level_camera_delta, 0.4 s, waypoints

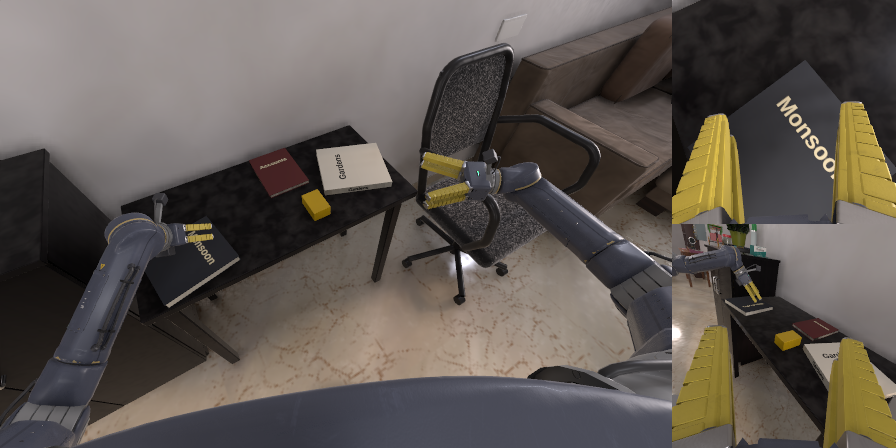R 226 524 535, -99 7 11, 11 -6 99, 110. L -436 678 465, -10 81 58, 98 -1 18, 110. Camera 736, 0 80 60, 100 0 0

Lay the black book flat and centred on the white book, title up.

R500500500500500500501 L498512486490502500501
